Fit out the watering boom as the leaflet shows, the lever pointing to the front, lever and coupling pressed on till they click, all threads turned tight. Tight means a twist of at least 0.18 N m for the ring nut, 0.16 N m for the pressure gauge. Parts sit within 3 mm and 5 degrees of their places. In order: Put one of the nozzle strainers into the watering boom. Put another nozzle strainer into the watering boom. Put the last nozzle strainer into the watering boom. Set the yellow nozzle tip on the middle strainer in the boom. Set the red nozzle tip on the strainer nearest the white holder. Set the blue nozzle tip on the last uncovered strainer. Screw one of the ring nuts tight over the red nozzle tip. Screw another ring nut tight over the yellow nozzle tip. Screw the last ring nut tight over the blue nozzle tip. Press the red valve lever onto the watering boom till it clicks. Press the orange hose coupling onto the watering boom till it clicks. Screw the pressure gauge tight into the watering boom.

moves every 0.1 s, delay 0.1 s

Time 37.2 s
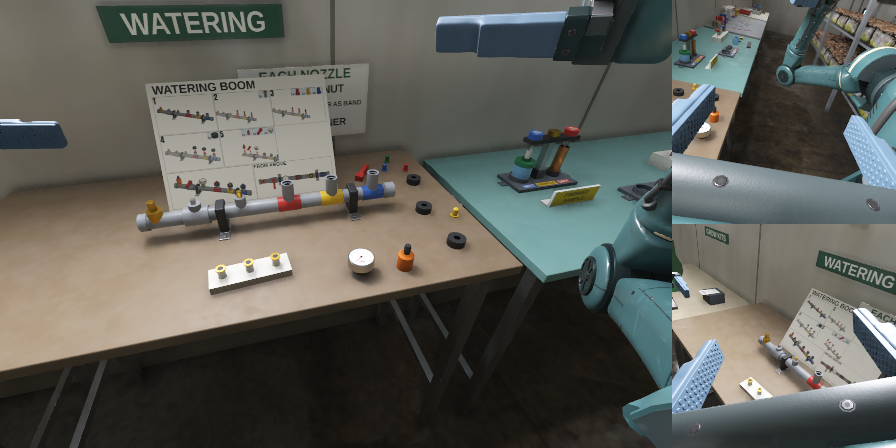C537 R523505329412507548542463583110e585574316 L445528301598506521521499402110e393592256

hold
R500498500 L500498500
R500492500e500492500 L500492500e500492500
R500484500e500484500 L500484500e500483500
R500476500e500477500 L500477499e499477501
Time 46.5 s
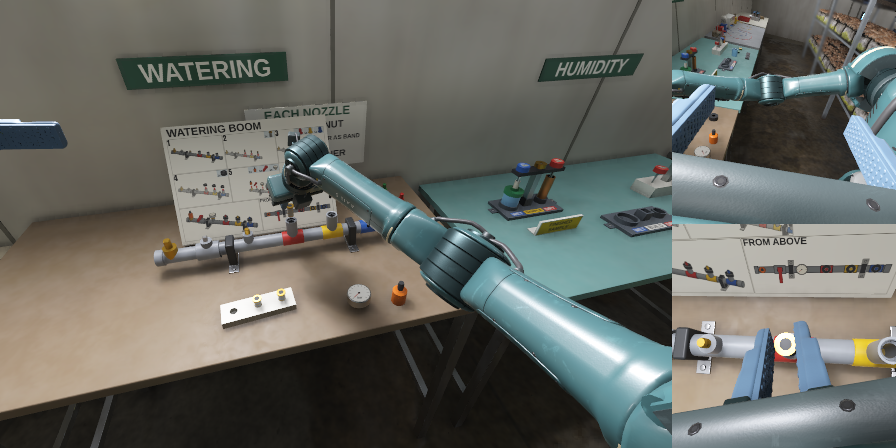C537 R471605406472579555589500546018e538574322 L445528301598506521521499402110e393592256

R500511501
R501513500
R500513499
R500512499
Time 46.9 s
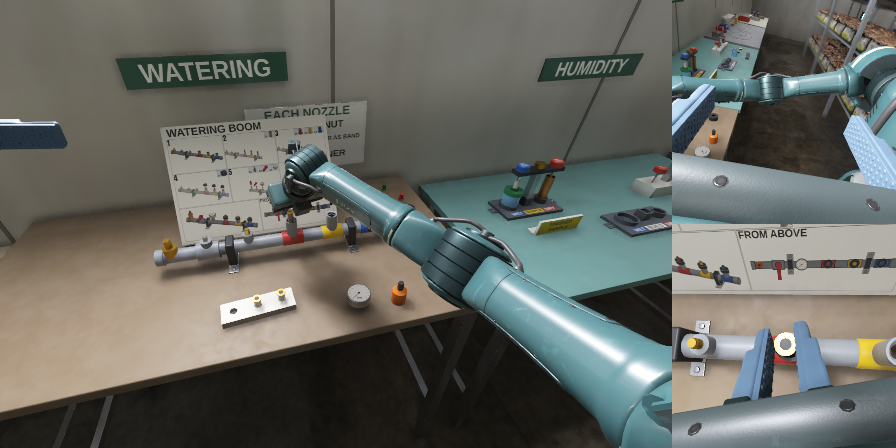C537 R471610406472579555589500546018e539574322 L445528301598506521521499402110e393592256

R500510500
R500508500
hold
hold
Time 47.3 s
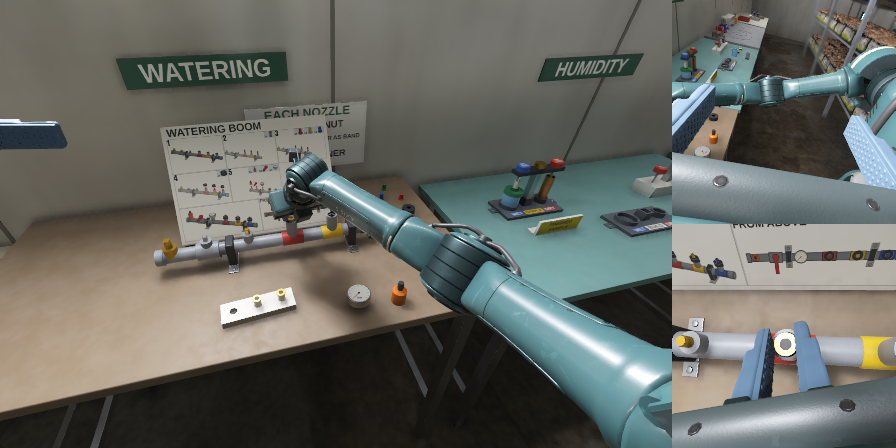C537 R471613406472579555589500546018e538575322 L445528301598506521521499402110e393592256

R500500500
hold
R500500500500500500518
hold
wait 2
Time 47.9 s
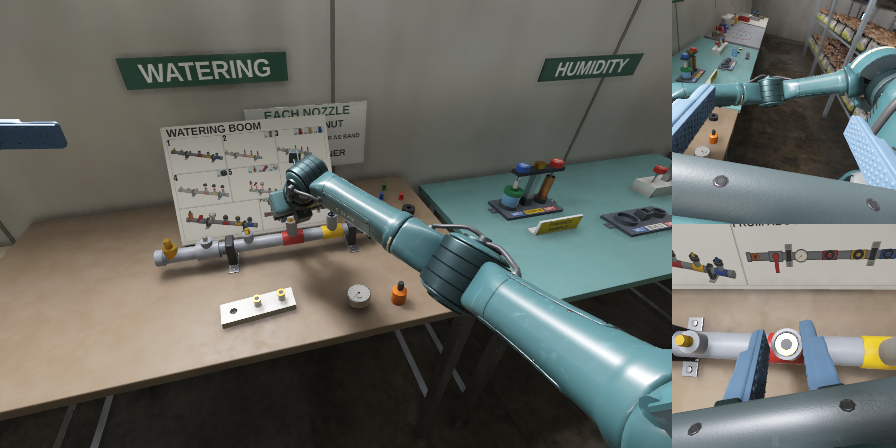C537 R471613406472579555589500546036e538576322 L445528301598506521521499402110e393592256

R500499499
R501492492499498500500
R502485482499495500500
R500487467500491500500
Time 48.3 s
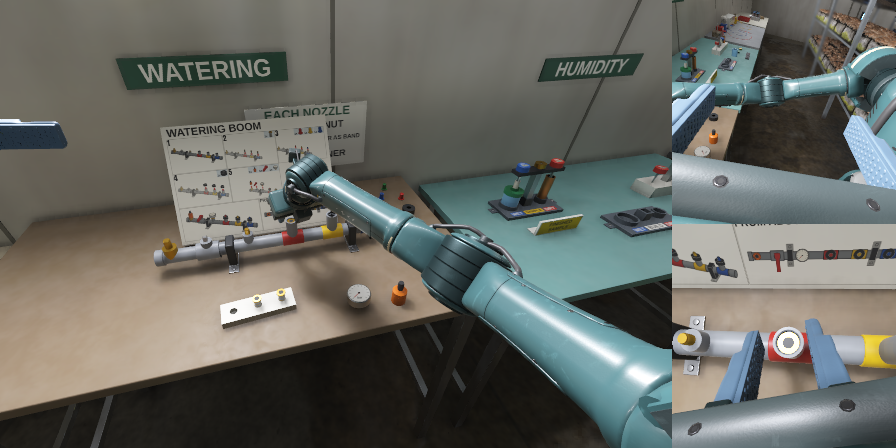C537 R471612405471579554588500547036e540576322 L445528301598506521521499402110e393592256

R496496453499487500500
R494506445499485500500
R492510443499484500500
R491513443499484500500
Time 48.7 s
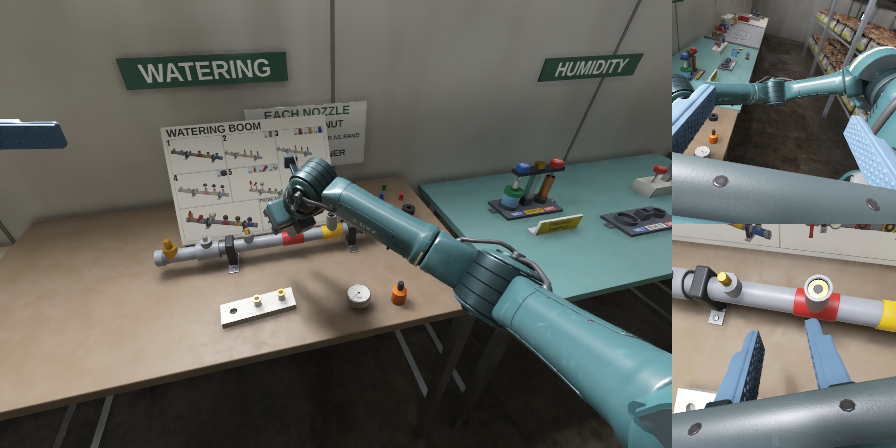C537 R470610384461579548578500563036e554584319 L445528301598506521521499402110e393592256

R490515445499484499500
R490517450499486499500
R490518457499487500500e507516488
R490519469499489500500
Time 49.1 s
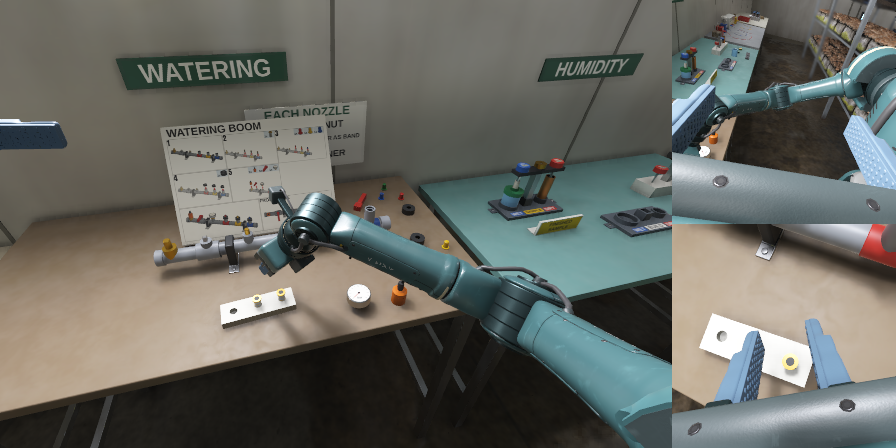C537 R466616363453580538562500578036e560591314 L445528301598506521521499402110e393592256

R490519482499492500500
R493512492499495500500
hold
R500500500
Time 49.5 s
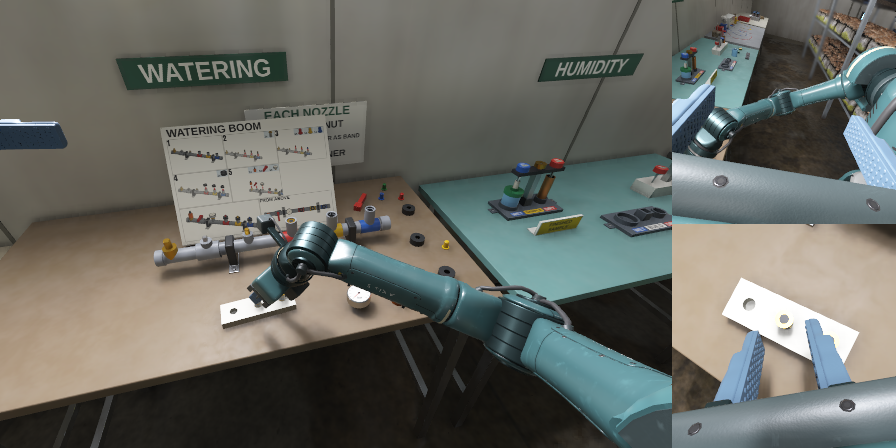C537 R463623356449580532554500584036e560593312 L445529301598506521521499402110e393592256

hold
R499502501
R493510505
R487518508
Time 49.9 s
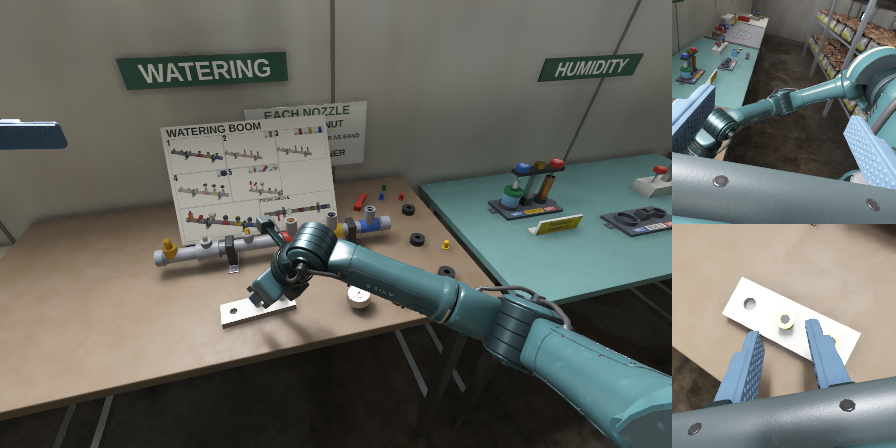C537 R462623356449580532554501584036e559593312 L445528301598506521521499402110e393592256

R486520509
R488517508501500500500
R494510505
hold
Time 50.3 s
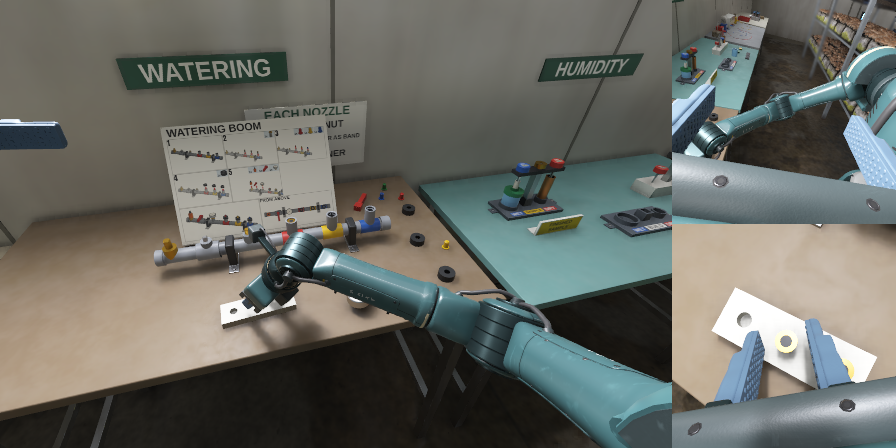C537 R457631360450580532554500584036e553595312 L445529301598506521521499402110e393592256

R500500500
hold
R500500500500500500480
R500499500
R499498500
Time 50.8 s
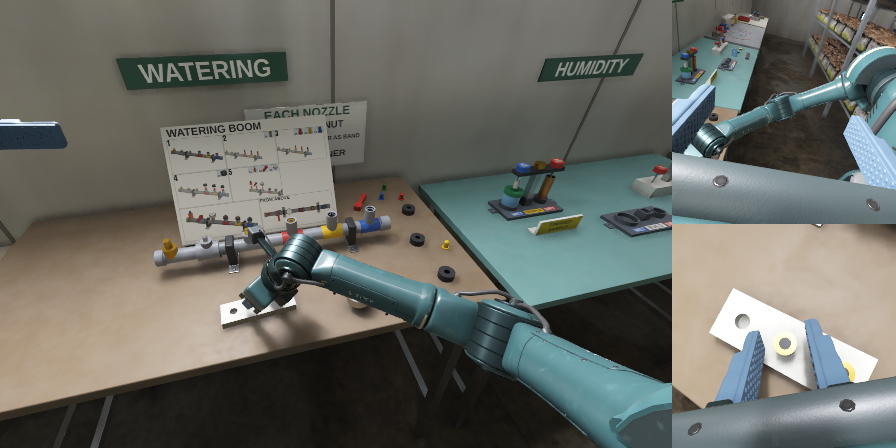C537 R457631360449580532554500584031e553595312 L445528301598506521521499402110e393592256

hold
hold
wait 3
R501498500
R502488502500501500500
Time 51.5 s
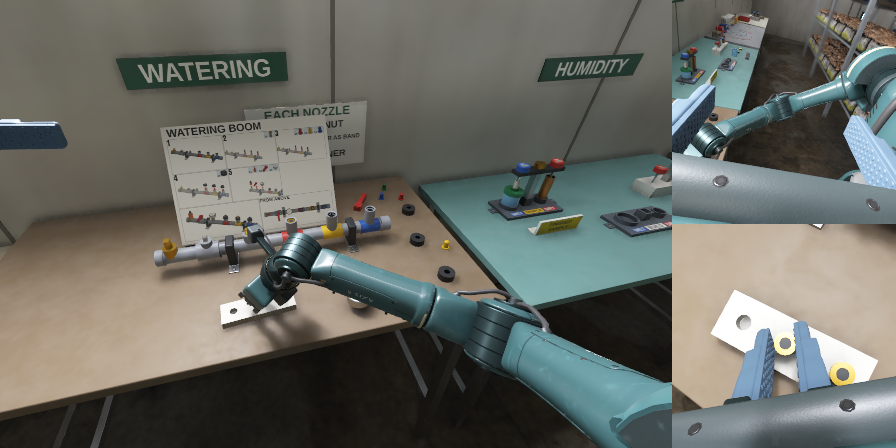C537 R457631360449580532554500584018e553594312 L445528301598506521521499402110e393592256

R506476506500504500500
R516470517500509500500
R527470529500513500500
R535471537500516500500
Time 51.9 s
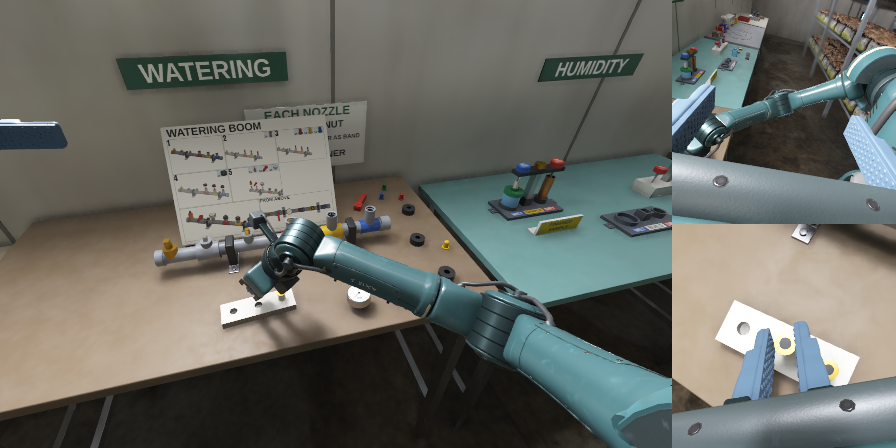C537 R460623363451580535559500581018e554592314 L445528301598506521521500402110e393592256

R538474539500516500500
R539476540500517500500
R538478540500517500500
R538478541500517500500
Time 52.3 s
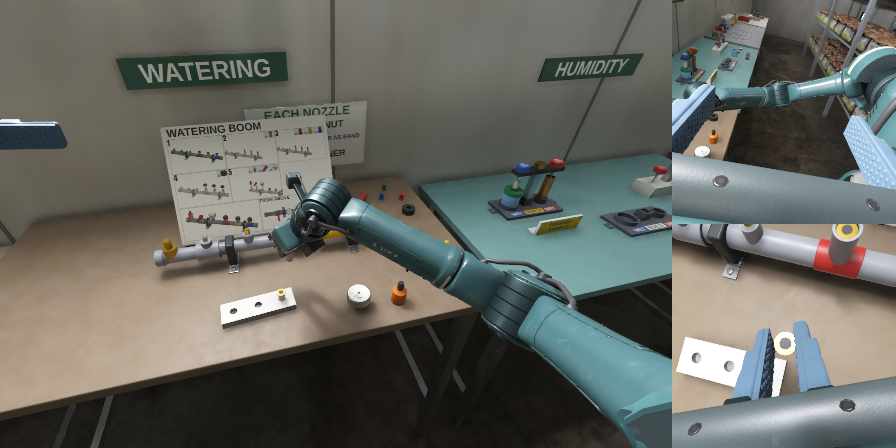C537 R477610381462580547578501562018e561585318 L445528301598506521521499402110e393592256

R538480541500516499500
R536483540500515499500
R531488537500514500500
R523497530501511500500
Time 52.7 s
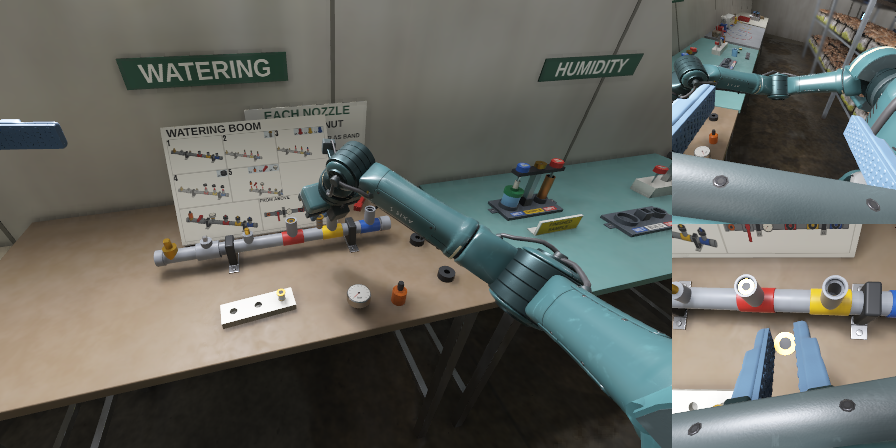C537 R493602398474580554590500543018e561578321 L445528301598506521521499402110e393592256

R515503524501508500500
R507503514500505500500
hold
R500500500
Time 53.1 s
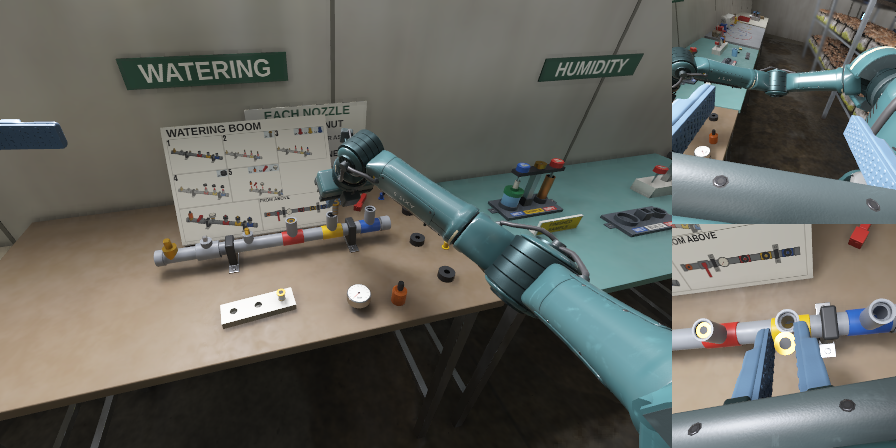C537 R498602406479580556594501534018e560577322 L445529301598506521521499402110e393592256

hold
R499501501
R497501507
R495502514
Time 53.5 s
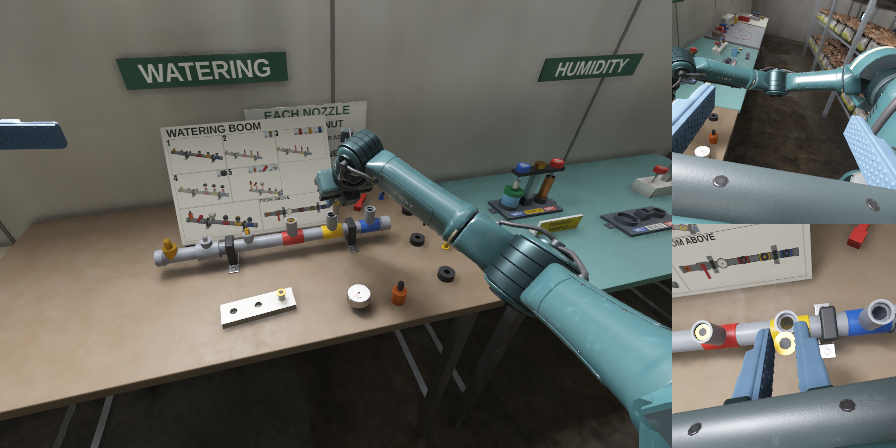C537 R498603406479580556594501533018e559577322 L445528301598506521521499402110e393592256

R495504516
R495506513
R497507507
R499508502501500500500
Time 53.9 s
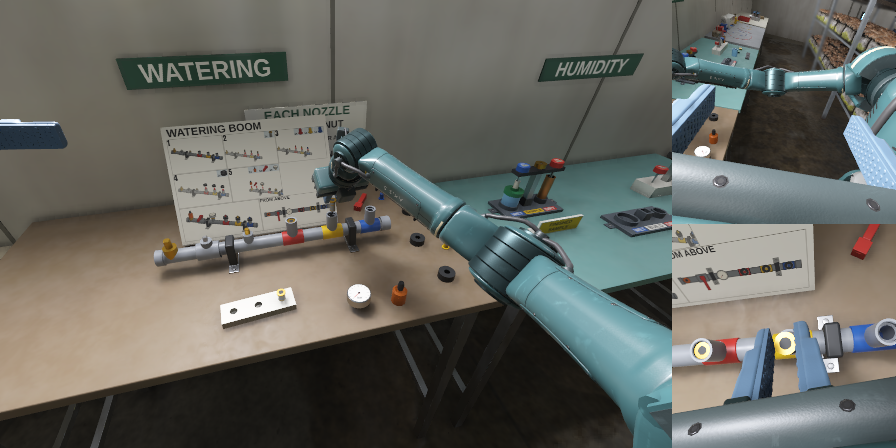C537 R496604412479580556594501534018e553574324 L445528301598506521521499402110e393592256

R501511500
R501512500
R500512500
R500512500
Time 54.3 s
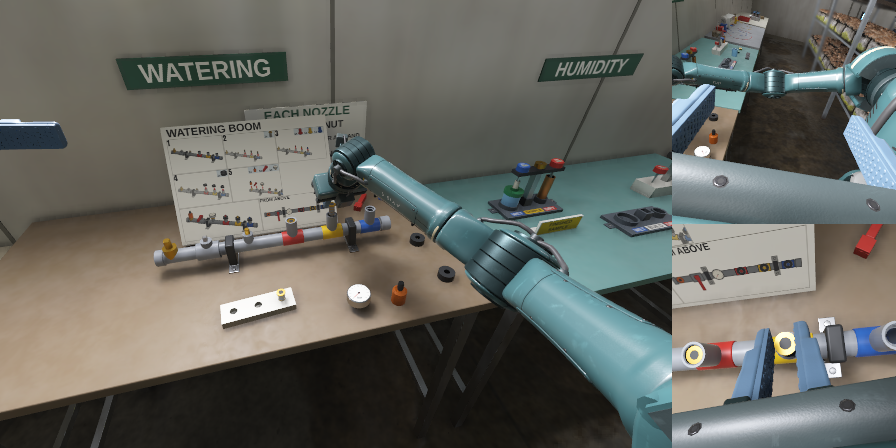C537 R496609412479580557594500533018e553576323 L445528301598506521521499402110e393592256

R500511500
R500509500
hold
hold
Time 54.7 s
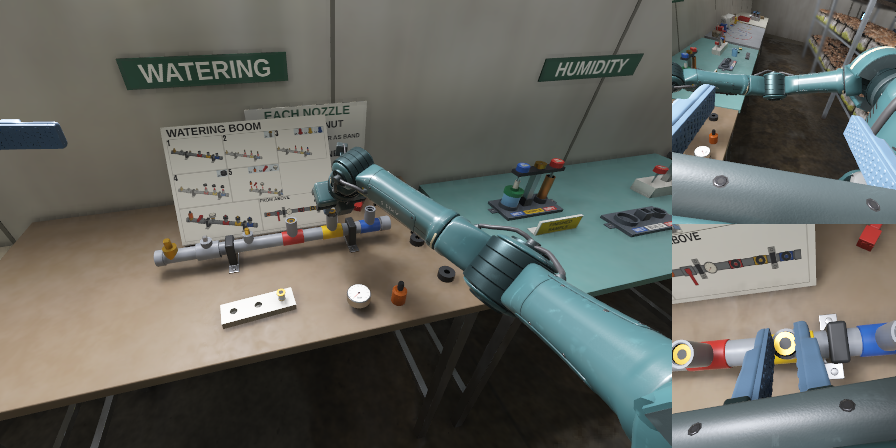C537 R496613412480580557594500533018e553577322 L445528301598506521521499402110e393592256

hold
hold
R500500500500500500518
hold
hold
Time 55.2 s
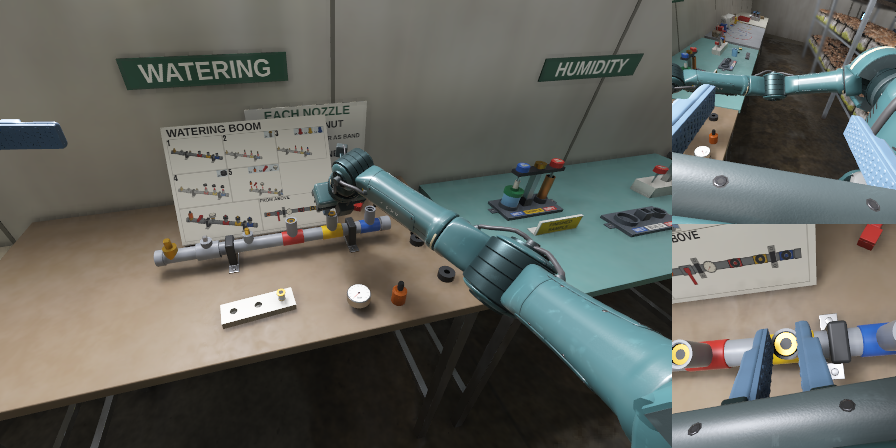C537 R496613412480580557594500533025e553577322 L445528301598506521521499402110e393592256

hold
R500498498
R499492492500498500500
R498486484500496500500
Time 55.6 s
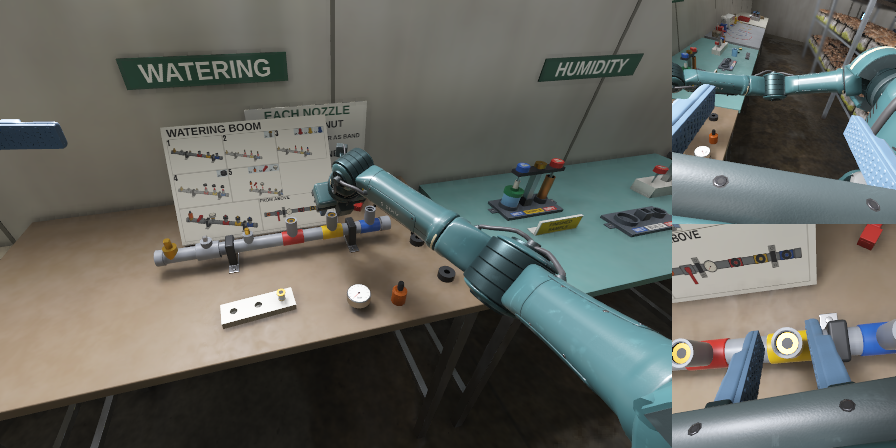C537 R496612411479580557594500534036e554577322 L445529301598506521521499402110e393592256

R494487472500494500500
R488494460500492500500
R484502452499490500500
R482507450499489500500e514518488
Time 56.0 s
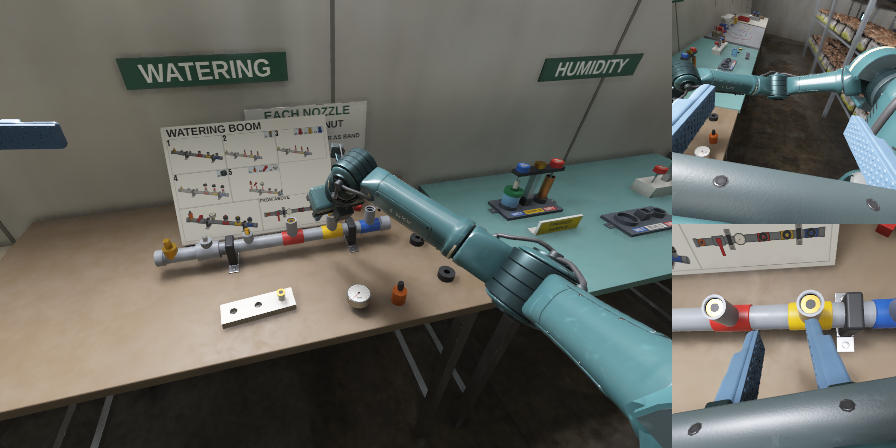C537 R492608399474580555590500543036e561580321 L445528301598506521521499402110e393592256

R480510450500489500500
R479511451500489500500
R480512452500489500500
R480514453499489500500
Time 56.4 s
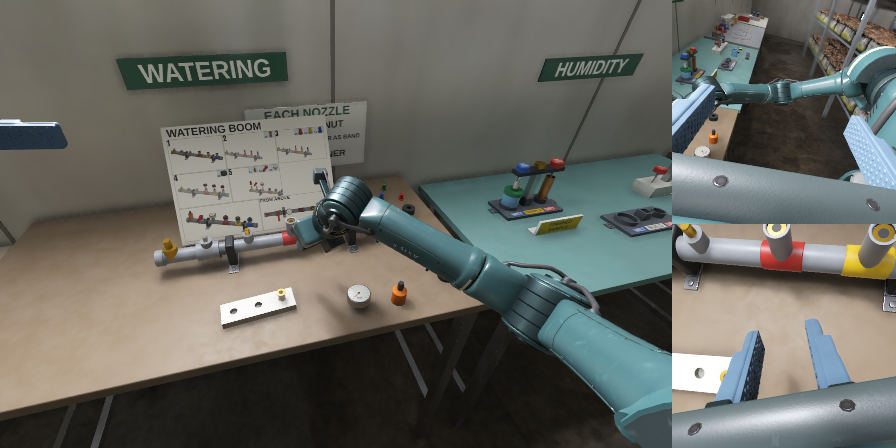C537 R483613375465579550581500558036e567589314 L445529301598506521521499402110e393592256

R481515458499490500500
R481516465500491500500
R484517476500493500500
R487517486500495500500
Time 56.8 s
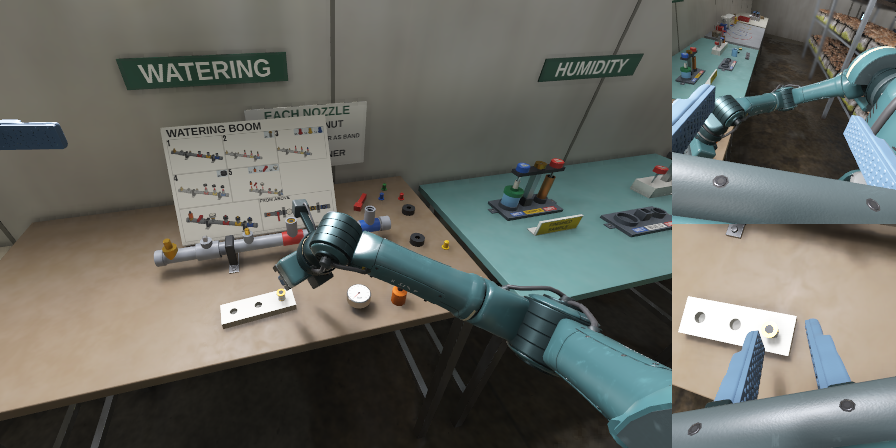C537 R476619361459580545574500567036e567592312 L445529301598506521521499402110e393592256

R493510494500497500500
R497504498
hold
hold
R495510506
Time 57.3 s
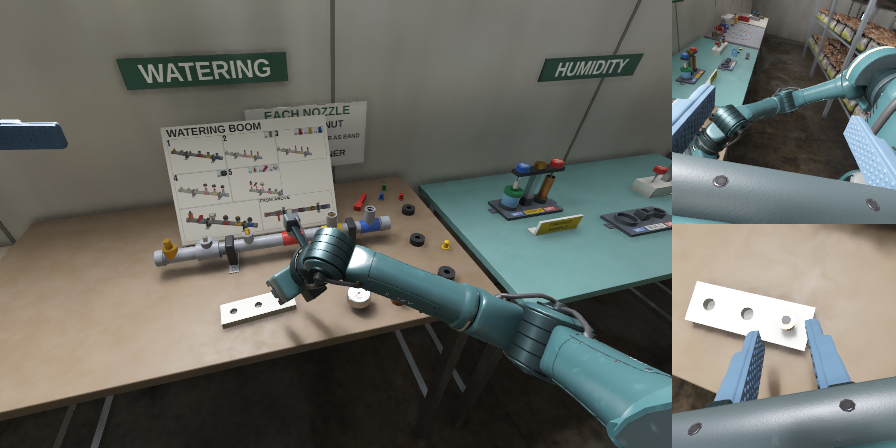C537 R474622359458580543571499570036e566594310 L445529301598506521521499402110e393592256

R490519512499501500500
R488522513
R491517511
R495510506
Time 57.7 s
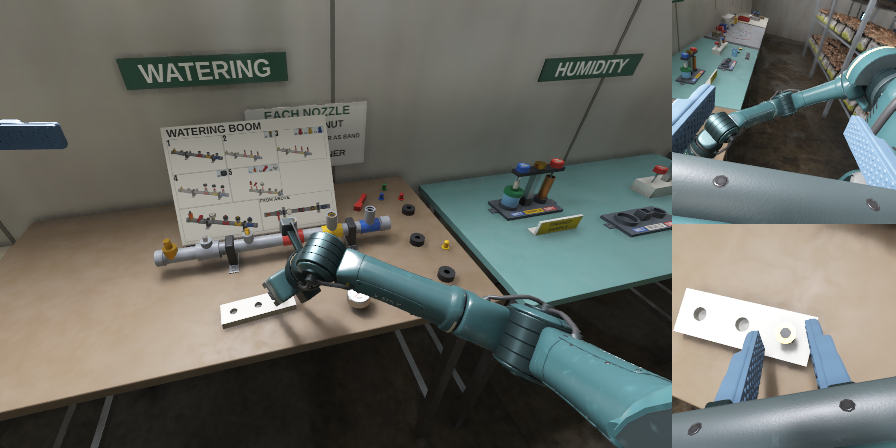C537 R470629363458580543572500569036e562595310 L445529301598506521521499402110e393592256

hold
R500501500
hold
hold
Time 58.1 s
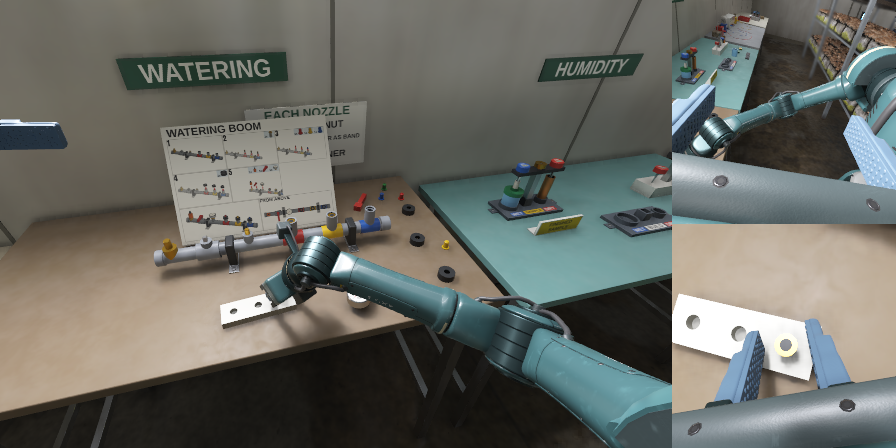C537 R469631364458580543572500569036e560596310 L445529301598506521521499402110e393592256

hold
R501499500500500500480
R501498499
hold
hold
